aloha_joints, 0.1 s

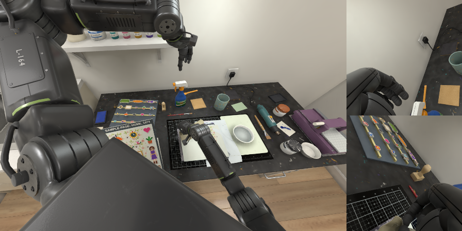R joints 25 -2 -57 79 27 -52 -10, 427 171 55, 5 10 -99, 43 90 11, 0, tips 14 35 90, 16 46 91, 6 38 52, -8 36 47, -18 35 43. L joints 135 57 -123 116 82 -65 59, 517 234 432, 0 0 -100, -100 0 0, 49, tips 13 -9 105, 18 -71 106, 3 -70 105, -10 -71 102, -23 -73 92. Torso joints 795. Base. Head 31 54. Camera 115 40 695, 49 30 -81, 52 -85 0
[2.364, 0.992, -2.150, 2.020, 1.439, -1.128, 1.034, 0.61, 0.013, -0.009, 0.105, 0.018, -0.071, 0.106, 0.003, -0.070, 0.105, -0.010, -0.071, 0.102, -0.023, -0.073, 0.092, 0.440, -0.027, -0.995, 1.383, 0.475, -0.900, -0.181, 0.00, 0.014, 0.035, 0.090, 0.016, 0.046, 0.091, 0.006, 0.038, 0.052, -0.008, 0.036, 0.047, -0.018, 0.035, 0.043, 0.795, 0.000, 0.000, 0.000, 0.549, 0.950]

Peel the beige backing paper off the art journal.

[2.365, 0.992, -2.149, 2.020, 1.440, -1.129, 1.034, 0.62, 0.013, -0.008, 0.105, 0.018, -0.071, 0.106, 0.003, -0.070, 0.105, -0.010, -0.071, 0.102, -0.023, -0.073, 0.092, 0.451, -0.011, -1.020, 1.470, 0.428, -0.919, -0.070, 0.00, 0.015, 0.039, 0.087, 0.017, 0.040, 0.088, 0.006, 0.038, 0.052, -0.009, 0.035, 0.048, -0.018, 0.035, 0.043, 0.794, 0.000, 0.000, 0.000, 0.548, 0.949]
